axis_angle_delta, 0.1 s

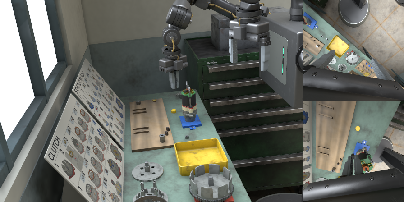R 504 -128 965, 1 0 -100, -87 -49 -1, 7. L 320 271 1160, 0 0 -100, -47 88 0, 110. Base. Camera 638 1266 1490, -2 -92 -39, -99 6 -10

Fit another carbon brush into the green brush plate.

right position: -3.9 2.7 3.0; rotation: 0.00 0.05 1.00 10.4; gripper: 0.0
left position: 0.0 0.0 0.0
base: 0.0 0.0 0.0
